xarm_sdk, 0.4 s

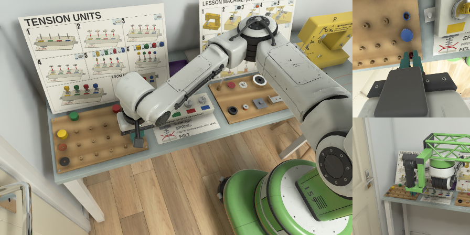R 657 -313 30, 0 0 -100, -100 -5 0, 12. Base. Camera 722 42 704, -26 -49 -83, -95 30 12
arm.set_servo_cartesian([657.1, -313.3, 30.3, -179.8, 0.0, -87.4])
arm.set_gripper_position(112)
base.move(0.0, 0.0, 0.0)

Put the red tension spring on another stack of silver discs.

arm.set_servo_cartesian([624.0, -327.7, 88.3, -179.8, 0.1, -87.4])
arm.set_gripper_position(81)
base.move(-0.2, -0.1, 0.0)
